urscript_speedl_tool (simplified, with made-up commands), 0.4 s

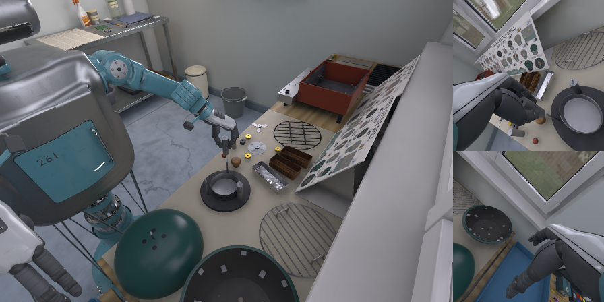R -283 351 131, 0 100 0, 78 0 -62, 96, tips 15 -12 123, 21 106 124, 4 106 125. L -30 526 595, 0 100 0, -99 0 -11, 13, tips 15 -31 125, 24 -59 126, 6 -60 125. Base. Camera 1492, -4 68 73, 100 5 0

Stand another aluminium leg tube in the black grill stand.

right: speedl(in_tool([0.000, 0.000, 0.000, 0.00, 0.00, 0.00]), a=5)
right: rq_move(0)
right: set_thumb([0.000, 0.000, 0.000])
right: set_index([0.000, 0.000, 0.000])
right: set_middle([0.000, 0.000, 0.000])
left: speedl(in_tool([0.002, -0.001, 0.054, 0.06, 0.08, 0.00]), a=5)
left: rq_move(255)
left: set_thumb([0.000, 0.000, 0.000])
left: set_index([0.000, 0.000, 0.000])
left: set_middle([0.000, 0.000, 0.000])
set_base([0.000, 0.000, 0.000])
